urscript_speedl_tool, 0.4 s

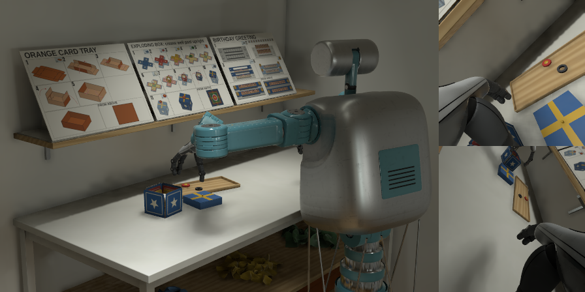R 392 616 2451, 3 98 18, -99 5 -14, 96, tips 15 -27 114, 21 121 115, 4 121 115. L -96 629 2148, 0 100 0, 75 0 -66, 96, tips 15 8 122, 21 -106 122, 4 -110 122. Base. Camera 740, 0 24 97, 100 -1 0

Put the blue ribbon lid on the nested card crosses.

speedl(in_tool([0.000, 0.000, 0.000, 0.00, 0.00, 0.00]), a=5) # right
rq_move(0) # right
set_thumb([0.000, 0.000, 0.000]) # right
set_index([0.000, 0.000, 0.000]) # right
set_middle([0.000, 0.000, 0.000]) # right
speedl(in_tool([0.114, 0.024, 0.102, 0.00, -0.01, 0.27]), a=5) # left
rq_move(0) # left
set_thumb([0.000, 0.000, 0.000]) # left
set_index([0.000, 0.000, 0.000]) # left
set_middle([0.000, 0.000, 0.000]) # left
set_base([0.000, 0.000, 0.000])
